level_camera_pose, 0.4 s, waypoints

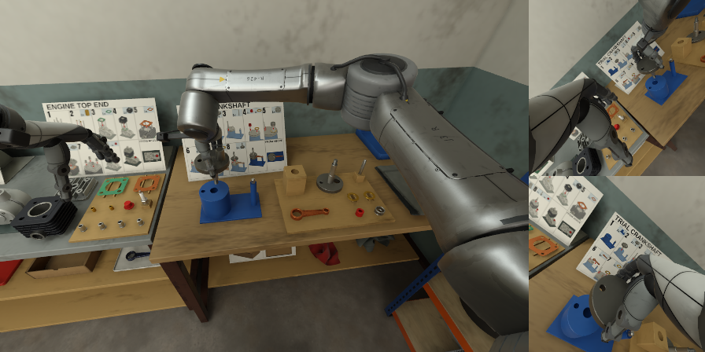R -161 410 534, 2 100 5, -13 -5 99, 97, tips 9 -10 132, 26 103 136, 7 104 136, -11 99 133. L -359 307 347, 0 100 0, -15 0 -99, 104, tips 9 10 133, 25 -112 135, 6 -113 135, -11 -113 131. Base. Camera 631, 0 67 75, 100 0 0
R460603383502600505487495599097t500500500i500500500m500500500r500500500 L410577337500600500485500401104t500500500i500500500m500500500r500500500 B500500500

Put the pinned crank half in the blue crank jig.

R457605382502600506486495599084t503517502i498481501m500489500r500491500 L411577337500600500486500401104
